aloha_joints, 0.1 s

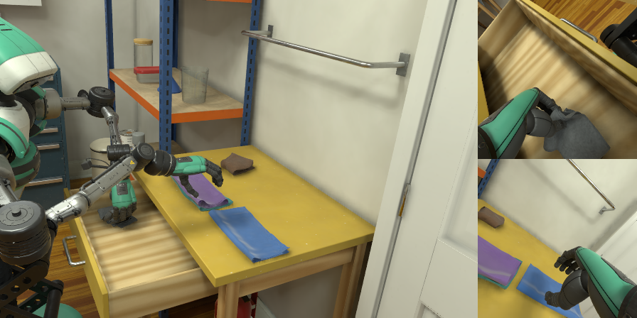R joints 75 67 -59 120 37 -49 52, 608 -200 984, 48 11 -87, 85 18 50, 51, tips 15 14 125, 21 79 125, 4 79 125, -13 80 122, -27 82 109. L joints 97 38 -105 120 77 -64 4, 365 45 769, -6 40 -91, -15 90 40, 2, tips 17 -37 126, 22 -55 127, 4 -53 127, -13 -47 122, -28 -49 109. Torso joints 183. Base. Camera 385 -1254 1515, 27 89 -38, 96 -26 7
[1.698, 0.661, -1.824, 2.099, 1.345, -1.116, 0.062, 0.02, 0.017, -0.037, 0.126, 0.022, -0.055, 0.127, 0.004, -0.053, 0.127, -0.013, -0.047, 0.122, -0.028, -0.049, 0.109, 1.301, 1.176, -1.027, 2.095, 0.651, -0.860, 0.901, 0.53, 0.015, 0.014, 0.125, 0.021, 0.079, 0.125, 0.004, 0.079, 0.125, -0.013, 0.080, 0.122, -0.027, 0.082, 0.109, 0.183, 0.000, 0.000, 0.000]

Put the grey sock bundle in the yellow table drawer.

[1.696, 0.649, -1.821, 2.079, 1.361, -1.115, 0.016, 0.00, 0.017, -0.058, 0.118, 0.020, -0.044, 0.122, 0.004, -0.048, 0.123, -0.013, -0.050, 0.122, -0.029, -0.052, 0.110, 1.301, 1.176, -1.027, 2.095, 0.651, -0.859, 0.901, 0.53, 0.015, 0.013, 0.125, 0.021, 0.080, 0.125, 0.004, 0.079, 0.125, -0.013, 0.080, 0.122, -0.027, 0.082, 0.109, 0.183, 0.000, 0.000, 0.000]
